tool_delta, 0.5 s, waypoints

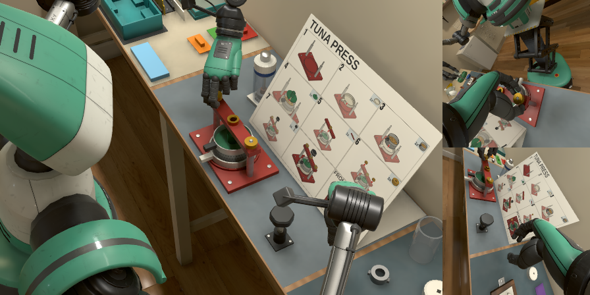R 187 872 608, 0 100 -1, 22 1 98, 34, tips 15 22 124, 23 71 126, 6 71 125, -10 40 66, -21 39 60. L -21 918 1003, 1 100 0, 29 -1 96, 31, tips 16 -24 124, 24 -70 125, 6 -71 126, -10 -40 59, -22 -40 53. Base. Camera 1041, -1 74 68, 100 1 0

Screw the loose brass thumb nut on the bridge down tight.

R500500500500500500499t500499500m500500499r500501499l501500499 L501500499500500370501t499501500i500500500m500500500r500500505l501502505 B500500500
